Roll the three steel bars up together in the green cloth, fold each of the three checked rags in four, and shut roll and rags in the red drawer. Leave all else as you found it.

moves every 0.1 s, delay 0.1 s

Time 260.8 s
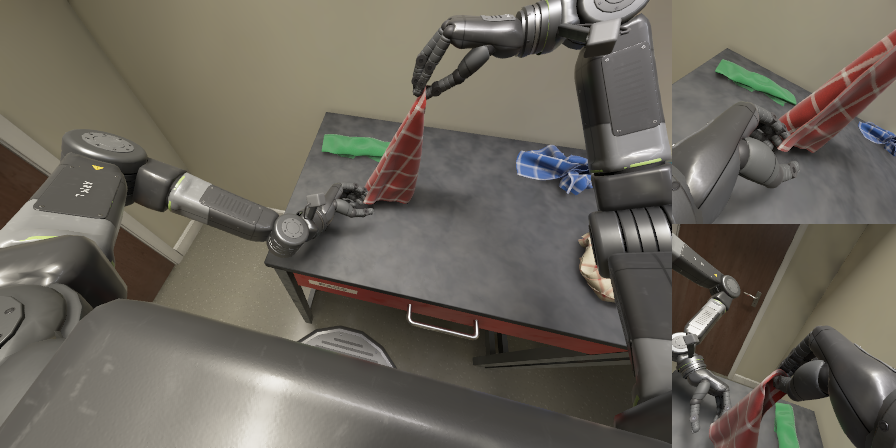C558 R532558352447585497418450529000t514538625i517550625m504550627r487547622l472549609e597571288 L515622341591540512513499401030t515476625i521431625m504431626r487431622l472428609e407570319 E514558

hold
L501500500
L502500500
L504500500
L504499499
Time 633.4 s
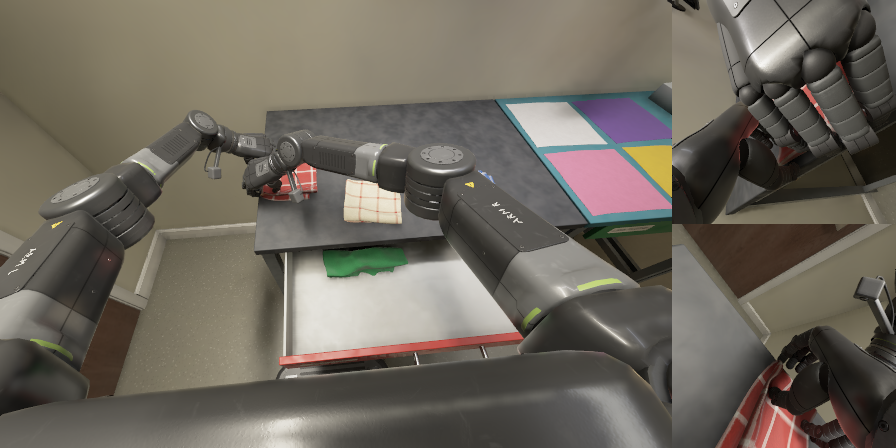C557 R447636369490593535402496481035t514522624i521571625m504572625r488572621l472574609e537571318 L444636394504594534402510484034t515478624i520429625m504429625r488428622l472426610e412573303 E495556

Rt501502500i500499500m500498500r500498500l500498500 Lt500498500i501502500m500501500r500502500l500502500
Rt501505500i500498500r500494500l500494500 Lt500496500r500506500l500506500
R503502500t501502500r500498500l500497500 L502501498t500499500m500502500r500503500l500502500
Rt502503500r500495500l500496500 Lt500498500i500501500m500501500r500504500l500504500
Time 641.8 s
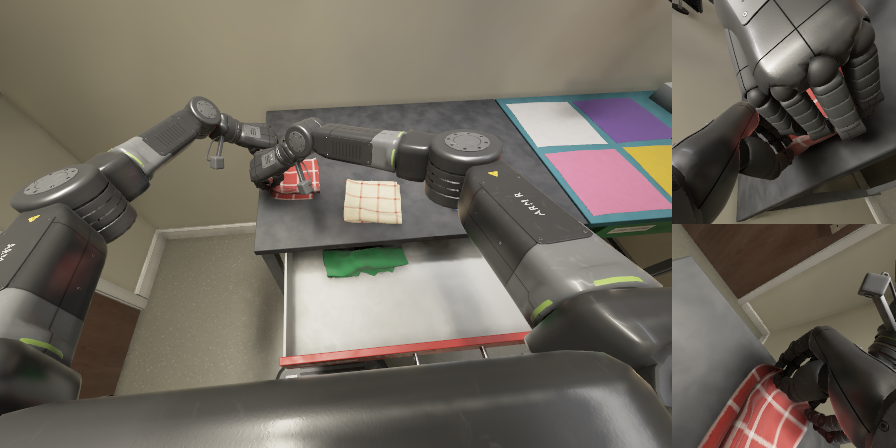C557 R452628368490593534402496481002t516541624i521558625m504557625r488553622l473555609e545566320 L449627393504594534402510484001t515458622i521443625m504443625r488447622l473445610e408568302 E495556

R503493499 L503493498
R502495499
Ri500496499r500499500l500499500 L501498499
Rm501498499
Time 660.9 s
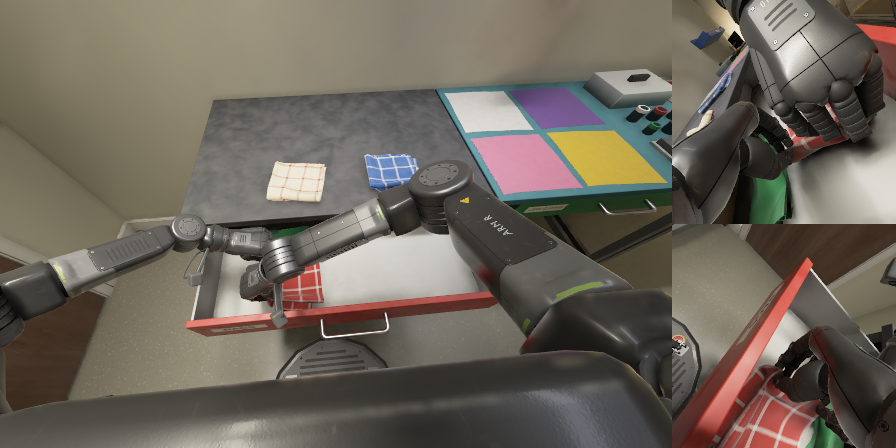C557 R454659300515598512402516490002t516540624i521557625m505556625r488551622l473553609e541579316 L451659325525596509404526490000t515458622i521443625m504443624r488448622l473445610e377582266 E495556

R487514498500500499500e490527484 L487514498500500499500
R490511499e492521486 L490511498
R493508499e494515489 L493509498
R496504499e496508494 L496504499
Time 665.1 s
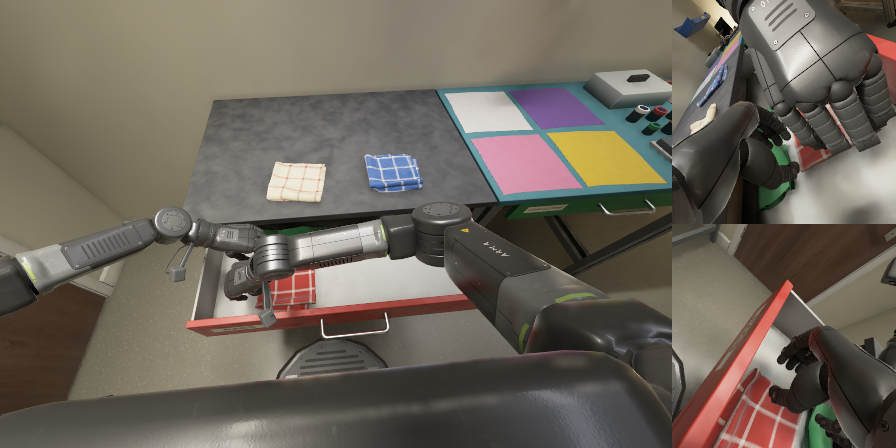C557 R446654300504599511401505490032t515523624i521570626m504570625r487570622l473573610e544593308 L443653324515599508402516490031t515477624i521430625m504430626r488430622l472428609e373575265 E495556

R504479499501500502500 L503479499501500502500
R506467500501500503500i500501500 L505467500501500503500i500499500m500499500r500499500
R507462500501500503500t500499500 L507462500501500503500
R506460501501500503500 L507460501501500503500
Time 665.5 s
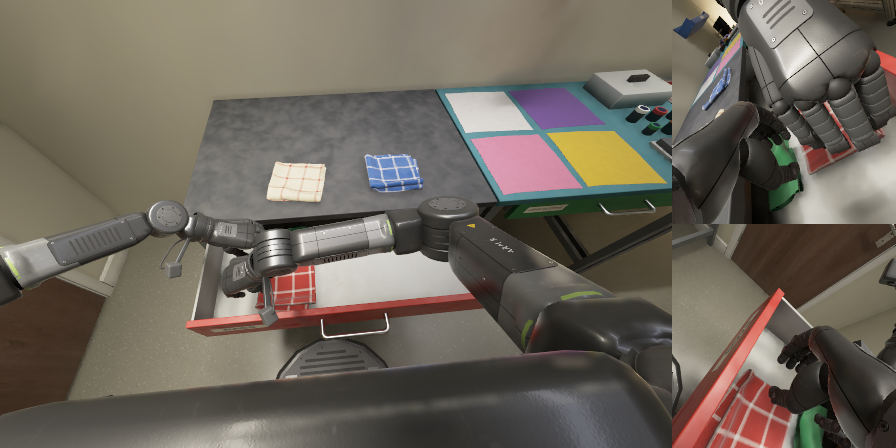C557 R447646300502599512401503490034t515523624i521571625m504572625r487572622l473573610e547591310 L444645324512599509401513490033t515477624i521429625m504428626r488428622l472426609e371570265 E495556

R506462501502500503500 L506462501502500503500
R506466503502500503500 L506466503502500503500
R505470505502500503500 L506469505502501504500e499483506
R505473513503501503500 L507472513503501503500
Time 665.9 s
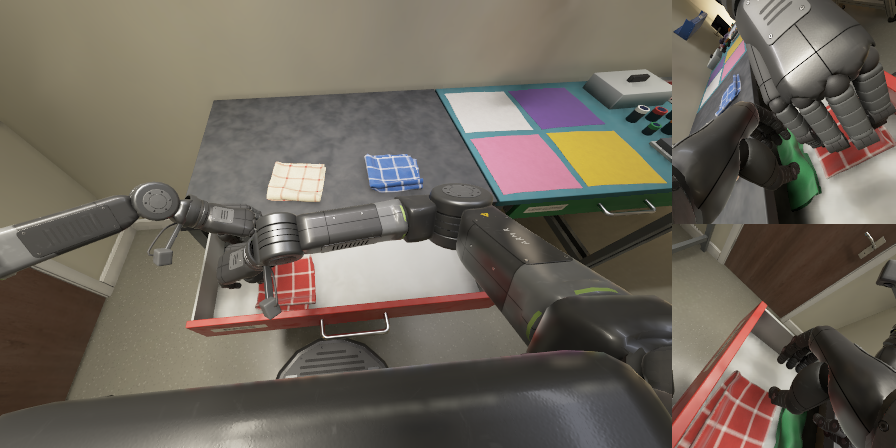C557 R449632301498599514400499490035t515522624i521571626m504572625r487572622l473573610e550587313 L446632325509599512401510490033t515477624i521429625m504429626r488428622l472426609e369564265 E495556

R505475523504501503500 L507474522504502503500
R505478532504502503500 L506478532504502502500
R504481537504502502500 L506481538504502502500
R503487539504501502500 L505487539504501502500
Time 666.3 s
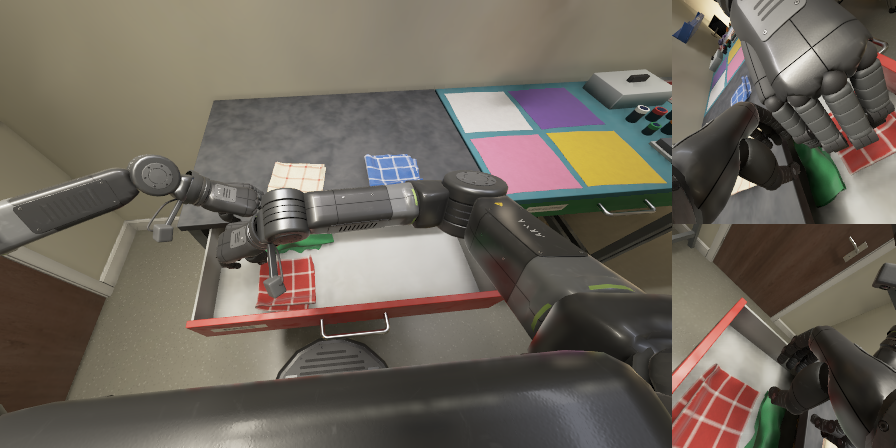C557 R450623310494598519400496492035t515522624i521571626m504572625r487572622l473573610e553582316 L448623335505599516400506493033t515477624i521429625m504429626r488428622l472426609e371560270 E495556

R503492538504500501500e505486506 L505493537504500502500
R503497535504500501500e504489505 L505497535504500501500
R503499534504500500500 L505498534504500500500
R502500533504500500500 L504499534504500499500e516503519
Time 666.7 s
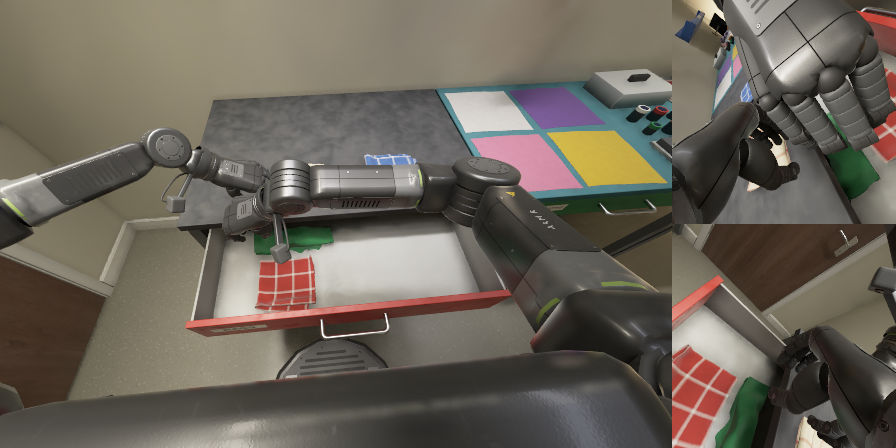C557 R450621324493597524400495492035t515522624i521571626m504572625r487572622l473573610e556576317 L449620349504598521400505494033t515477624i521429625m504429626r488428622l472426609e377561279 E495556

R502500535504499500500 L504500535504499499500
R502500535503499501500 L504501536504499499500
R502501536503499501500 L504502536504499499500
R502502536503500500500 L504503536504499499500
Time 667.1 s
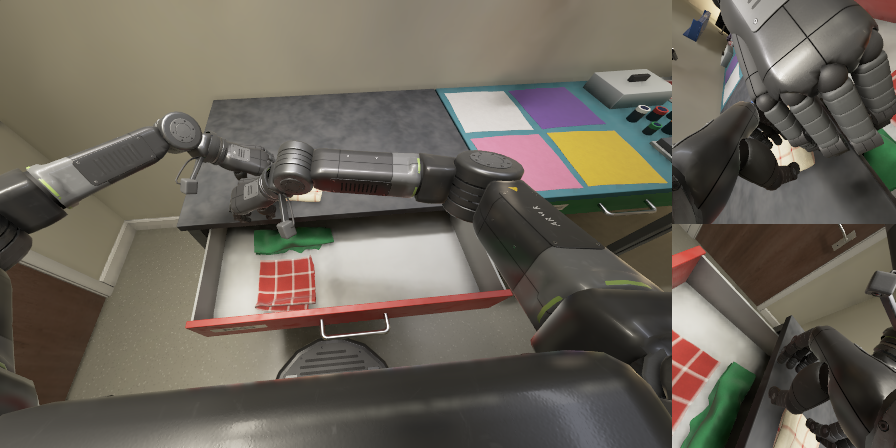C557 R451621337493596527401495491035t515522624i521571626m504572625r487572622l473573610e555574318 L450621363505597525400507493033t515477624i521429625m504429626r488428622l472426609e384562286 E495556

R502503536504500500500 L504503536504499500500
R502504536504499500500 L504504537504499500500
R502505537504499500500 L503505537504500500500
R502506535503499500500 L503507535503500499500e533506520
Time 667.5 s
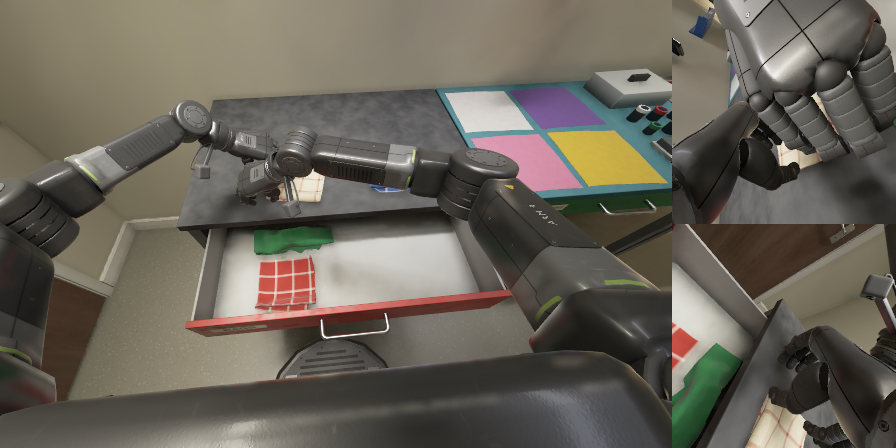C557 R451623352493595532401496490035t515522624i521571626m504572625r487572622l473573610e553573319 L451623377506595529401508493033t515477624i521429625m504429626r488428622l472426609e393566293 E495556

R502507532503500500500 L503507532503499499500e533504519
R501506525 L503506525503499500500
R501504518502500500500 L502505518
R501501509 L501502509
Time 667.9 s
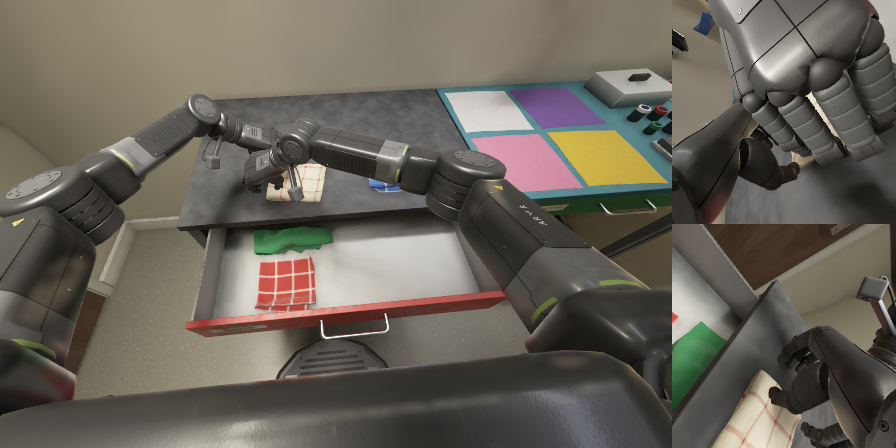C557 R451626363493594534401496489035t515522624i521571626m504572625r487572622l473573610e548573318 L452626388507594532401510492033t515477624i521429625m504429626r488428622l472426609e405568300 E495556

R501500503 L501500503501500500500
hold
hold
hold
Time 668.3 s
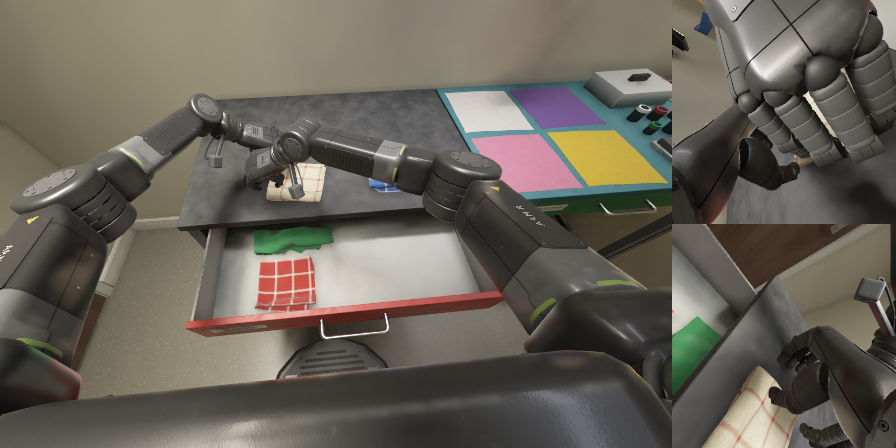C557 R451626365493593535401496489035t515522624i521571626m504572625r487572622l473573610e547574318 L452626390507594533401510493033t515477624i521429625m504429626r488428622l472426609e408568302 E495556

R501502499 L501502499
R501506499 L501506499
R501512499 L501511499
R501515499 L501514499
R501517498 L501516499
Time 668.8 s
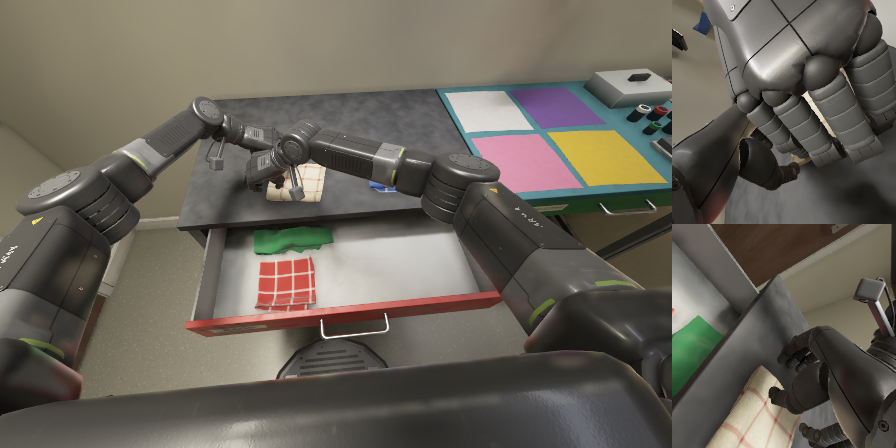C557 R451628365493593535401496489035t515522624i521571626m504572625r487572622l473573610e547575317 L452629390507594533401510493033t515477624i521429625m504429626r488428622l472426609e409570302 E495556

R501516498 L501517499
R501513499e497504498 L501513499
R501509499 L501508499
L502503499
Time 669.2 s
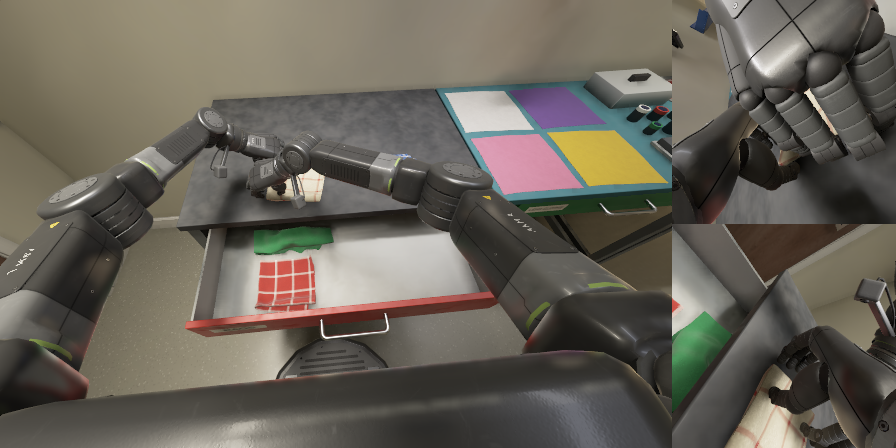C557 R451635365493593535401496489035t515522624i521571626m504572625r487572622l473573610e545578316 L452635390507594533401510493033t515477624i521429625m504429626r488428622l472426609e412573302 E495556

L501501498
Lt500501500
Rt501500500
hold
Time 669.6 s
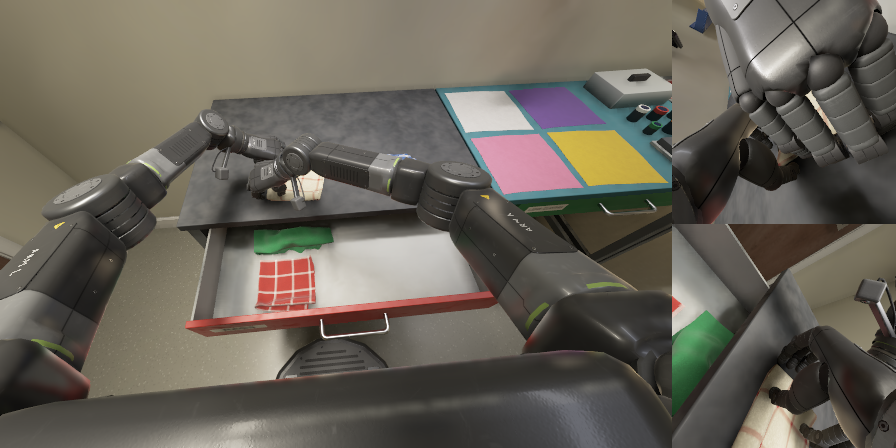C557 R451636365493593535401496489035t514522624i521571626m504572625r487572622l473573610e545578317 L452636391507594533401510493034t515478624i521429625m504429626r488428622l472426609e413573303 E495556

Rt501502500i500498500r500495500l499496500 Lt500499500m500501499r500504500l500505500
R502500500t501507499i500496499m500498500r500494500l499495500 L501501499t501493499i500503500m500503499r500506500l500506500
R503500500t501503500i500497500m500496500r500497500l500498500 L502500499t501488498i500505499m500504499
Rt501504500i500497500m500499500r500497500l500497500 L503500499t502484496i500508498m500504499
R503500499t502509498i500495499m500498499r500497500l500497500 L502500499t501490498i500506499m500503500r500502500l500502500
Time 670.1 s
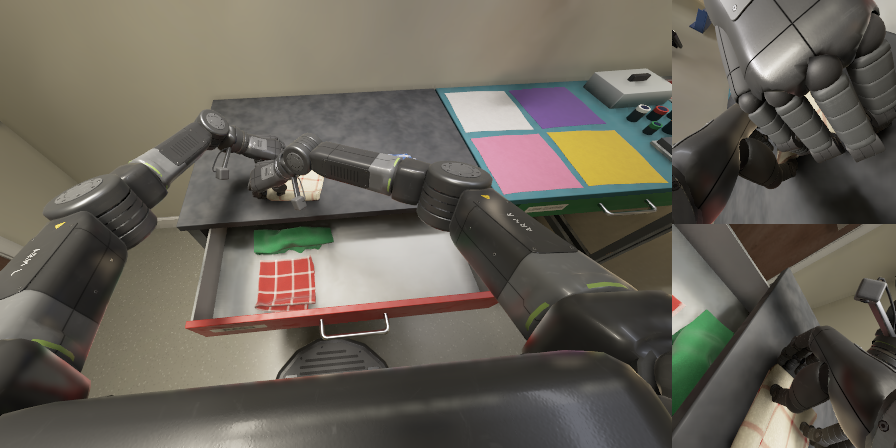C557 R451636365493593535401496489028t514526624i521568625m504569625r487568622l472570610e545578316 L452636391507594533401510493023t515470623i521432625m504432625r488434622l472432609e413573303 E495556

R503500499t502516496i499491498m500496499r500496500l500496500 L502500499t501491498i500507499m500504500r500503500l500503500
R503500499r500497500 L502500499
R502499499i500494499m500496500r500498500l500498500 L503500499t501494498i500506499m500504499r500503500l500503500
R502498499t501506499i500495499m500497500r500497500l500497500 L503500499t500494498i499506499m500503499r500503500l500503500
